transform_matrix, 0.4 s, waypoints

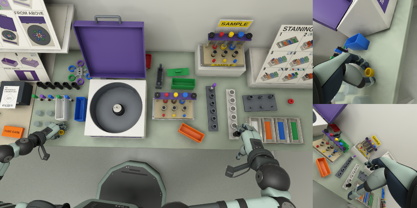R 406 -413 353, 0 0 -100, 100 0 0, 81, tips 13 -10 103, 18 89 104, 3 90 105, -11 90 102. L 375 341 19, 0 -1 -100, -91 42 -1, 35, tips 12 -16 104, 20 -63 105, 5 -63 105, -9 -34 55. Base. Camera 328 -148 1036, 24 3 -97, 13 -99 0
right matrix: 0.000 1.000 -0.002 0.406 1.000 0.000 -0.001 -0.413 -0.001 -0.002 -1.000 0.353; gripper: 0.081; thumb: 0.013 -0.010 0.103; index: 0.018 0.089 0.104; middle: 0.003 0.090 0.105; ring: -0.011 0.090 0.102
left matrix: -0.421 -0.907 0.005 0.375 -0.907 0.421 -0.005 0.341 0.003 -0.006 -1.000 0.019; gripper: 0.035; thumb: 0.012 -0.016 0.104; index: 0.020 -0.063 0.105; middle: 0.005 -0.063 0.105; ring: -0.009 -0.034 0.055
base: 0.000 0.000 0.000

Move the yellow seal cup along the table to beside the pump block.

right matrix: 0.001 1.000 -0.001 0.406 1.000 -0.001 0.000 -0.413 0.000 -0.001 -1.000 0.353
left matrix: -0.421 -0.907 0.005 0.375 -0.907 0.421 -0.006 0.341 0.003 -0.007 -1.000 0.019; gripper: 0.023; thumb: 0.012 -0.021 0.104; index: 0.020 -0.056 0.105; middle: 0.005 -0.056 0.105
